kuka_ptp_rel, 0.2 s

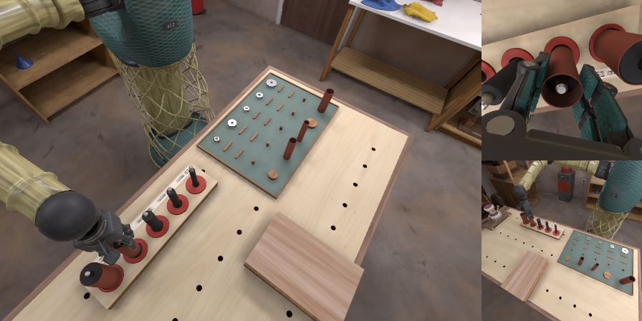R joints 113 61 56 86 -78 -77 -144, 787 -527 1043, 0 0 -100, -26 -97 0, 40. Torso joints 740. Base. Camera 1072 -383 1697, -37 35 -86, 63 78 4

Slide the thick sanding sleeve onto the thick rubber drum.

PTP_REL {A1 -0.97, A2 -0.07, A3 -0.37, A4 -0.09, A5 -0.26, A6 1.26, A7 -0.03}
GRIP(38.2)
